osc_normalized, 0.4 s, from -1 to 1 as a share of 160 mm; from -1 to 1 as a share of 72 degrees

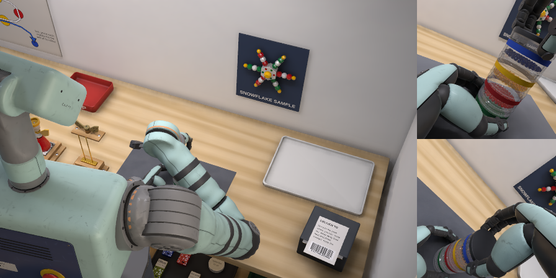R 407 -140 117, 0 0 -100, 98 -19 0, 47, tips 9 9 104, 19 67 105, 4 71 106. L 405 -140 21, 17 -93 -33, -98 -18 -1, 44, tips 13 -12 104, 18 -68 106, 3 -69 106. Base. Camera -420 -426 1154, 65 16 -74, 23 -97 -1

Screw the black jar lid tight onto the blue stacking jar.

[0.029, -0.034, 0.176, 0.000, 0.000, 0.000, -0.54, 0.003, -0.066, 0.000, 0.000, 0.062, 0.001, 0.002, 0.058, 0.002, 0.004, 0.000, 0.011, 0.000, 0.000, 0.000, -0.20, -0.016, 0.143, 0.026, 0.002, -0.102, 0.013, 0.002, -0.069, 0.012, 0.000, 0.000, 0.000]
